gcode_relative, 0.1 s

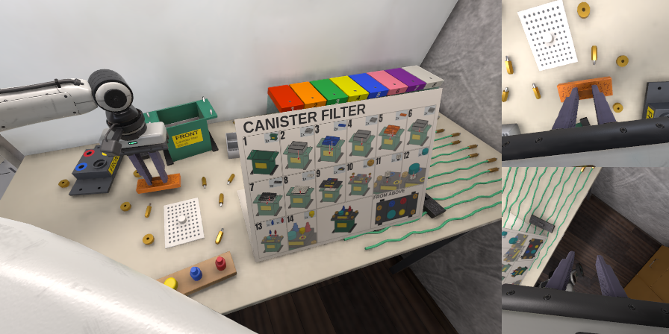R 504 -452 320, 1 -1 -100, -45 -89 0, 46. L 378 410 51, 0 0 -100, -57 82 0, 28. Base. Head 23 49. Camera 142 31 512, 61 26 -75, 39 -92 0

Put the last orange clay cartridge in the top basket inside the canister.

T2 G91 G1 X8.4 Y-3.5 Z18.6 A0.0 B0.0 C0.9 S22.4
